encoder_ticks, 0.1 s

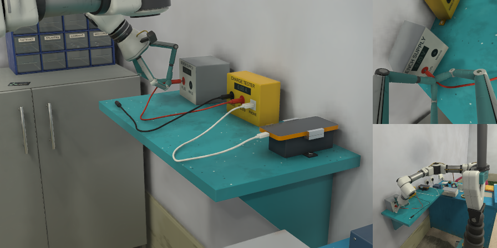R joints 98 -18 -95 74 -128 86 92, 576 306 31, 66 3 -75, -75 -4 -66, 0, tips 0 -4 163, 7 2 168, -7 2 168. Torso joints 273. Camera 190 -1012 375, 29 91 -31, 95 -31 -1
3166,1848,970,2890,593,3021,3091,0,0,-4,163,7,2,168,-7,2,168,273

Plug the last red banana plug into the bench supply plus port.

3163,1848,971,2863,592,3005,3069,0,0,-3,163,-4,-2,161,3,-2,162,273
